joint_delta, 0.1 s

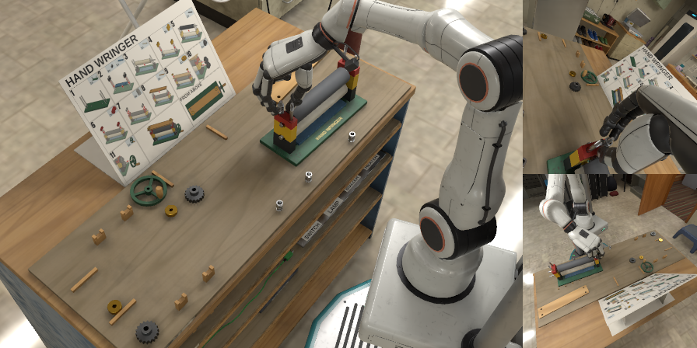R joints 45 1 114 27 67 -108, 495 -229 163, 5 3 -100, 92 38 5, 17, tips 21 47 176, 34 84 177, 9 88 178, -14 60 81, -32 58 73. Torso joints 410. Camera 212 754 1172, 20 -59 -78, -94 -33 1

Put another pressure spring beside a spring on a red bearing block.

R500495489488514509501t500500500i500502501m500499500r500498509l501498508
